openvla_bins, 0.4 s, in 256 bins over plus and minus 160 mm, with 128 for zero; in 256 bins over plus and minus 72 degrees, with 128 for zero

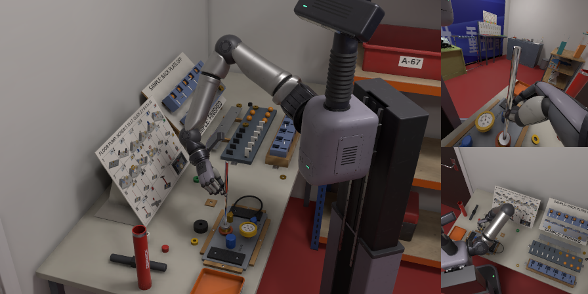R 12 136 1574, 63 70 33, -14 52 -84, 0, tips 13 29 105, 13 48 106, 5 37 56, -8 35 50. Base. Camera 1126, 0 -85 -53

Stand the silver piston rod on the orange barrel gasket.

128 126 127 128 128 128 0 128 128 128 128 128 128 128 128 128 128 128 128 128 128 128
